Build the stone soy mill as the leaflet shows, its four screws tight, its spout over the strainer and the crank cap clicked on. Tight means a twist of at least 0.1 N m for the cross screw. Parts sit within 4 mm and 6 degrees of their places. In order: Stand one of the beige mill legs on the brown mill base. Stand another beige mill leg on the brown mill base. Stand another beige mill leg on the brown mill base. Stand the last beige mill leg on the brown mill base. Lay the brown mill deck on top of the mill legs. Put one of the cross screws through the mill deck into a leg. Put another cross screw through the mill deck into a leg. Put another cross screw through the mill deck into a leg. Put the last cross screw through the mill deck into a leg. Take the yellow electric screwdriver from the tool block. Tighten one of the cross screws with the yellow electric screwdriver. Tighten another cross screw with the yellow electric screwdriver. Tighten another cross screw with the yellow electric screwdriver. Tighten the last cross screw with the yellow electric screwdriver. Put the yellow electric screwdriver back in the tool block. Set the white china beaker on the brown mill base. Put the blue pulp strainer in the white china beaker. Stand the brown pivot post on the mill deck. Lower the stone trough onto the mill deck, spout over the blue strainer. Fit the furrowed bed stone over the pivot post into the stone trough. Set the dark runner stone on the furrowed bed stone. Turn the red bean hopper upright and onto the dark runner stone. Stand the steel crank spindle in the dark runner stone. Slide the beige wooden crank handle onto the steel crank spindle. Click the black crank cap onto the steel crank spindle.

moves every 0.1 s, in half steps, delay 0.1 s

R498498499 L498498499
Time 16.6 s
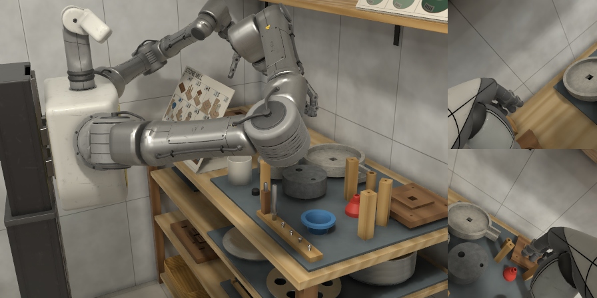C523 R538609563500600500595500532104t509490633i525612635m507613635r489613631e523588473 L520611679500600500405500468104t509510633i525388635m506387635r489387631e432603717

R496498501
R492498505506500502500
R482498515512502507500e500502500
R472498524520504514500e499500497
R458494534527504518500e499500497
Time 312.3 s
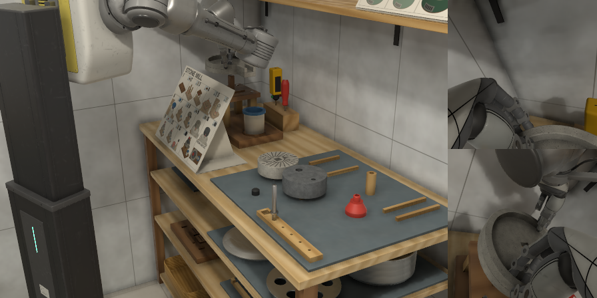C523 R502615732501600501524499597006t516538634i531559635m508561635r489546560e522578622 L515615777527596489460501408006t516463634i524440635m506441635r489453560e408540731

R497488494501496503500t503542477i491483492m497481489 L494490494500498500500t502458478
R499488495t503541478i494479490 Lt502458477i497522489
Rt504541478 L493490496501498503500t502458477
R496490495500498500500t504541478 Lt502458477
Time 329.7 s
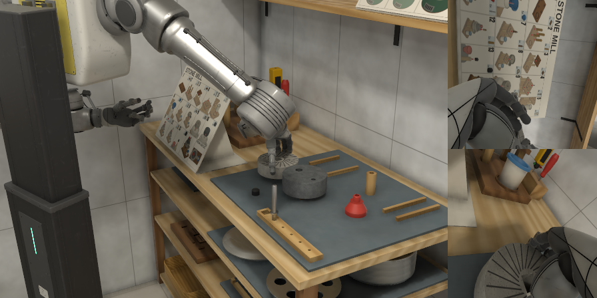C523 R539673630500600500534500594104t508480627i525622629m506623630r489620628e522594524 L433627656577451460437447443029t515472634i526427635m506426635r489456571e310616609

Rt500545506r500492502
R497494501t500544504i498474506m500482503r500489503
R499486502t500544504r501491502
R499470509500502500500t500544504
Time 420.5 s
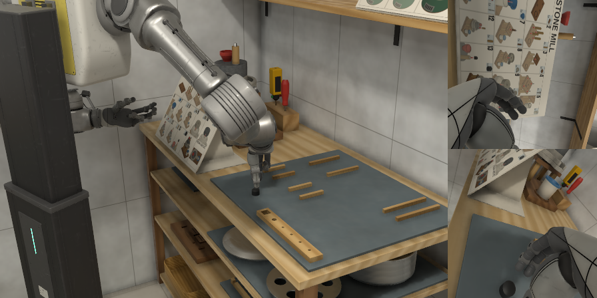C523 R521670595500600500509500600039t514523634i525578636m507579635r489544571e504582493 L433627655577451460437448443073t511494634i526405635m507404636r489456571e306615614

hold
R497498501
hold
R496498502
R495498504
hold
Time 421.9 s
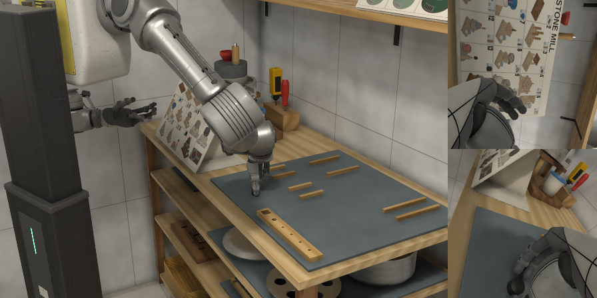C523 R520678596500600500508500600028t515528634i526571636m507574635r489544571e503587496 L433627655577451460437448443073t511494634i526405635m507404636r489456571e306615614

Rt501504500i500493499m500495500
Rt501504500i500493499m500495500
Rt501504500i500493499m500495500
Rt500499500i500499500m500495500
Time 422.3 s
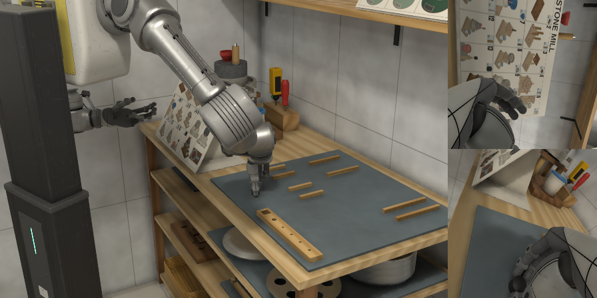C523 R520678596500600500508500600020t515531634i526566636m507568635r489544571e503587496 L433627655577451460437448443073t511494634i526405635m507404636r489456571e306615614

Rm500495500
Rm500495500
Rt501510498i499495499m500498499
Rt503524493i498488496m499493496r500500498
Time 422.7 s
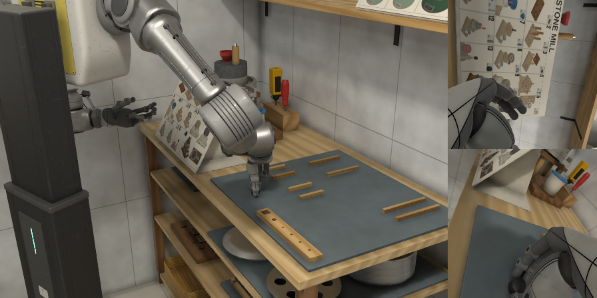C523 R520678596500600500508500600018t515530634i526565636m507564636r489544571e503587496 L433627655577451460437448443073t511494634i526405635m507404636r489456571e306615614

R500496500t504536487i497483494m499487493r500500497
R502474504t504536485i497481492m499485492r500500497
R508446509500502500500t504535485i496480492m499485492r500500497
R521424524500504500500t504534486r500500497
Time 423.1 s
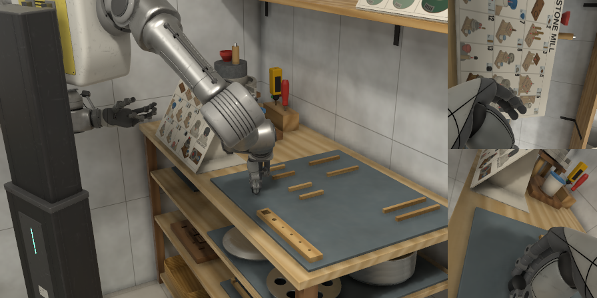C523 R521675596500600500509500600014t516534634i528565636m506563635r489544568e503586496 L433627655577451460437448443073t511494634i526405635m507404636r489456571e306615614

R537416540500506500500t504533486r500500497
R549418559500508500500t504533485i495479491r500501497
R555428569500510500500t504534485m501486493r500501497
R553434580500512500500t503533485r500501497
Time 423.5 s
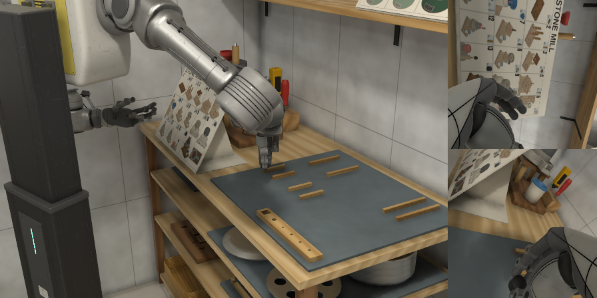C523 R531657608500600500515500599013t516534634i528565636m506563634r489545564e514579501 L433627655577451460437448443073t511494634i526405635m507404636r489456571e306615614

R549440584500514500500t503533486r500501497
R542444591500516500500t503533485
R533446595500516500500t503531488i494481492m498487494r500501498
R521446600501516498500t502526491i495483494m499490496r500501499
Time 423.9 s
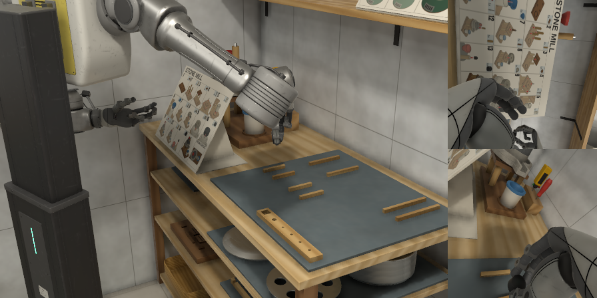C523 R540647624499600500524501597014t516534634i528564636m508563634r489545561e521583511 L433627655577451460437448443073t511494634i526405635m507404636r489456571e306615614

R511446601501518498500t503529489i495481493m499488495
R501446602501518498500t502526490i497482493m500490495
R492446602501518498500t502526490
R486446600501518498500t503528490m499489495
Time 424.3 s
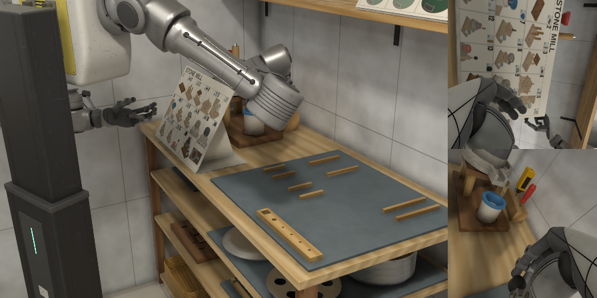C523 R542635648499600500538500593014t516534634i528564636m507563635r489546560e529593536 L433627655577451460437448443073t511494634i526405635m507404636r489456571e306615614

R478446601499518497500t503529489i495482493m499488495
R472446600498516499500t503533487i494480492m499487494
R468446599500516500500t504534485i494479491m500486493
R466446598501516498500t504534485
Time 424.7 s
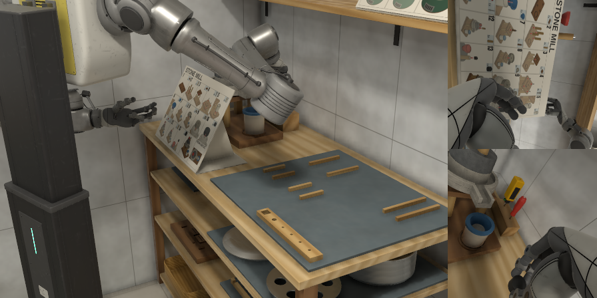C523 R538625666499600499548501588014t516534634i527565636m506563635r489546560e531596555 L433627655577451460437448443073t511494634i526405635m507404636r489456571e306615614

R463448596501514498500t504534485
R463446596501514498500t503534485m499487493
R461448595500514500500t503534485
R461448595501512498500t503531487i496480491m499488494
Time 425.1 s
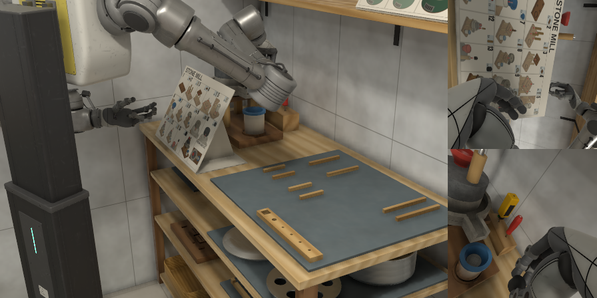C523 R531614687500600499557501582014t516534634i527565636m507563635r489546560e530596581 L433627655577451460437448443073t511494634i526405635m507404636r489456571e306615614

R461448595501512498500t503534486i495478491m499487494
R461448595501512498500t503534486
R463448596501512498500t503534486
R464450595501512498500t503533486i496477490e468450604
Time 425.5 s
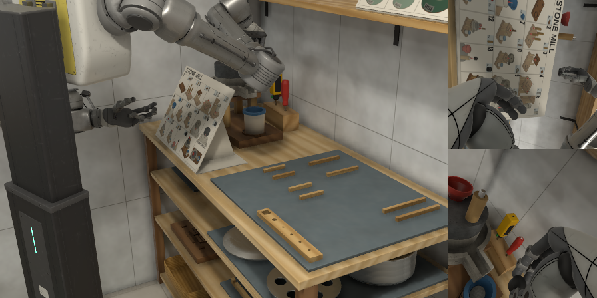C523 R522603710500600499565501576014t516534634i525565636m506563635r489546560e524588612 L433627655577451460437448443073t511494634i526405635m507404636r489456571e306615614

R464452595502512501500t503533486e462444601
R464452597502510501500t503533486
R467454597503510499500t503533486
R472460592504510498500t503533486
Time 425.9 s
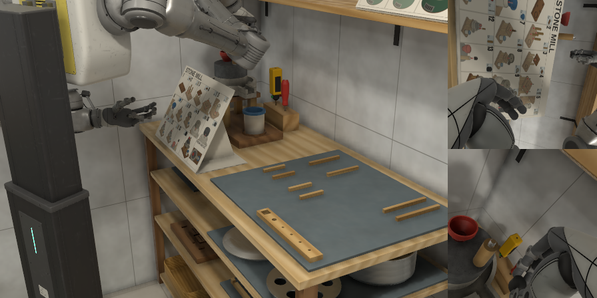C523 R515593731499600499571502570014t516534634i525565636m506563635r489546560e514576633 L433627655577450460437448443073t511494634i526405635m507404636r489456571e306615614

R475472583503508499500t502533486e461430567
R484488560503506499500t502533486e476442546
R494502534503504499500t502533486
R499506513503502499500t502533486
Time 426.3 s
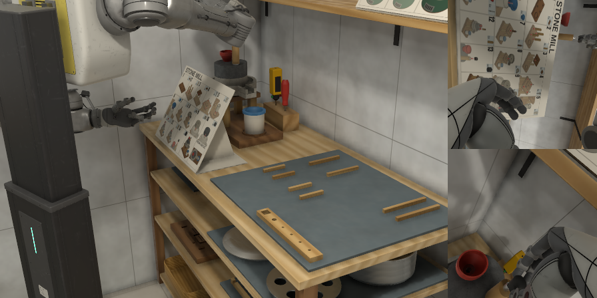C523 R511590745500600499575501566014t516534634i525565636m506563635r489546560e507565644 L432627656577450460437448443073t511494634i526405635m507404636r489456571e306615614

Rt502533486
R502500497t502533486
Rt501533486
Rt501533486
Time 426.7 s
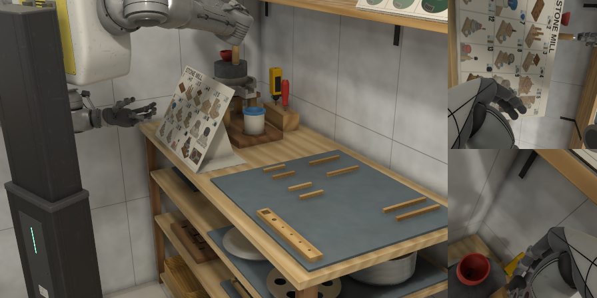C523 R511591746500600500575500566014t516534634i525565636m506563635r489546560e507565644 L432627655577451460437448443073t511494634i526405635m507404636r489456571e306615614

Rt501533486
R501498494t501533486
R502498492t501533486
Rt501533486
Rt500533486
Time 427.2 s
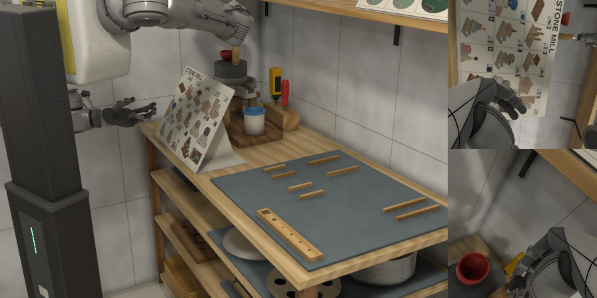C523 R511591745500600500575500566014t516534634i525565636m506563635r489546560e507565644 L433627655577451460437448443073t511494634i526405635m507404636r489456571e306615614

Rt500533486
Rt500533486
R500500496t500533486
R500504496t500533486
R499506495t500533486
R499506495t499533486
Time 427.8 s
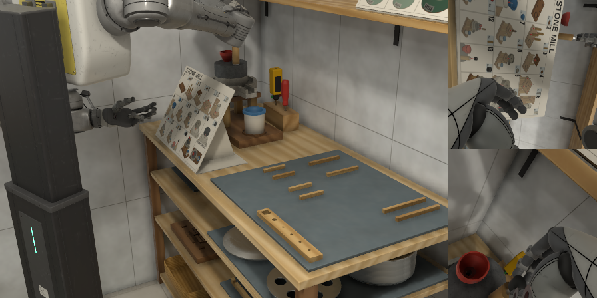C523 R511592745500600500575500566014t516534634i525565636m506563635r489546560e507566643 L433627655577451460437448443073t511494634i526405635m507404636r489456571e306615614

R500506496t499533486
Rt499533486i497476489
Rt499533486
Rt499533486m501488495
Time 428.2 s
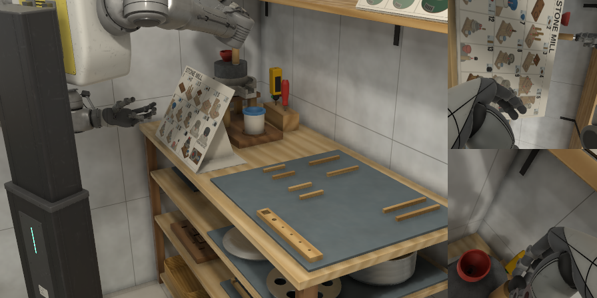C523 R511593745500600500575500566014t516534634i527564636m506563635r489546560e507567643 L433627655577451460437448443073t511494634i526405635m507404636r489456571e306615614

R500496496502500501500t499533486i494478490
Rt499533486
Rt499533486
R499500497t499533486
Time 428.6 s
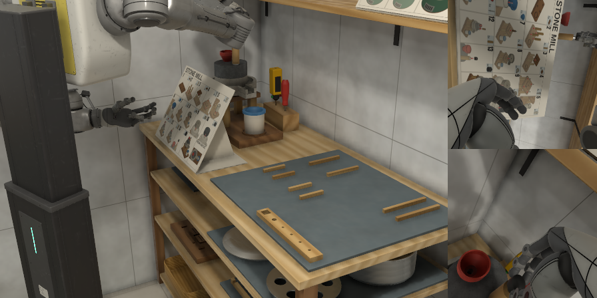C523 R511593745500600500575500566013t516534634i532562635m508564635r489546560e507567643 L433627655577451460437448443073t511494634i526405635m507404636r489456571e306615614

R500504496t499533486
R500508496t500533486
R500510496t500533486
R500514496t500533486
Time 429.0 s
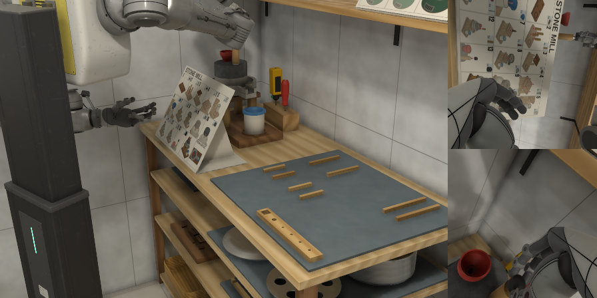C523 R511594745500600500575500566012t516534634i532562635m508563635r489546560e507568643 L432627655577451460437448443073t511494634i526405635m507404636r489456571e306615614

R501498498t500533486i490479490
Rt501533486m498488495
Rt501533486m498488494
R500500496t501533486i488480490m498487493
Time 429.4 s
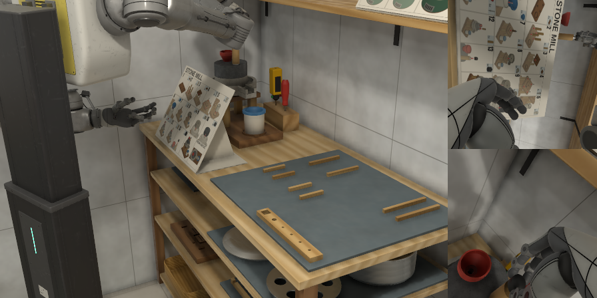C523 R511594745500600500575500566011t516534634i533560634m508564635r489546560e507567643 L433627655577451460437448443073t511494634i526405635m507404636r489456571e306615614

Rt501533486
Rt502533486i488479490
Rt502533486i488479489
R500496496t502533486
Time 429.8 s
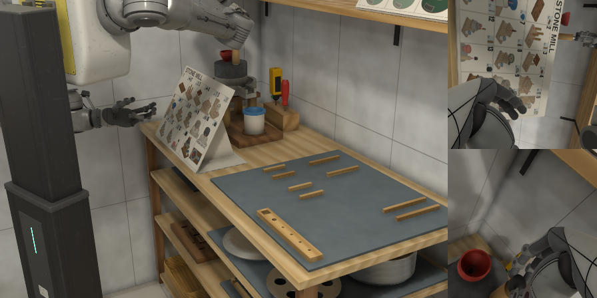C523 R511594745500600500575500566012t516534634i531561635m506563635r489546560e507568643 L432627655577451460437448443073t511494634i526405635m507404636r489456571e306615614

R500492496t502533486i492477489m500488494
R500490496t502533486
R500490496t502533486
Rt502533486i497477489
